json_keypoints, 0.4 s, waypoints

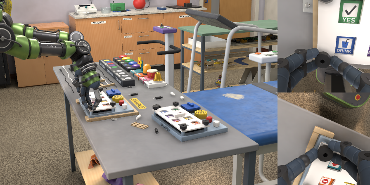R 456 -120 863, -4 8 -100, -48 87 9, 16, tips 0 -17 145, 12 15 146, -12 17 147. L 454 115 864, 1 10 -100, -4 -99 -10, 17, tips 0 18 145, 12 -16 146, -12 -16 147. Base. Camera 196 -1605 1387, 29 91 -30, 95 -31 -3
{"right": {"points": [460.6, -129.9, 982.5, 464.4, -135.3, 861.3, 447.3, -104.2, 864.7], "thumb": [0.0, -16.6, 144.6], "index": [11.5, 15.3, 146.0], "middle": [-11.5, 17.0, 146.6]}, "left": {"points": [453.6, 103.2, 983.2, 453.6, 96.7, 862.0, 455.1, 133.0, 865.5], "thumb": [0.0, 17.6, 145.0], "index": [11.5, -16.4, 146.3], "middle": [-11.5, -15.7, 146.5]}, "base": [0.0, 0.0, 0.000]}

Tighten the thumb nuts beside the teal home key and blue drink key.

{"right": {"points": [449.3, -129.0, 982.8, 449.4, -128.8, 862.3, 458.8, -110.5, 864.1], "thumb": [0.0, -0.3, 137.7], "index": [11.5, 4.8, 141.9], "middle": [-11.5, 3.2, 141.6]}, "left": {"points": [443.0, 110.4, 983.4, 443.0, 110.2, 862.9, 461.4, 121.7, 864.9], "thumb": [0.0, 5.8, 140.4], "index": [11.5, -6.5, 142.4], "middle": [-11.5, -6.8, 143.6]}}
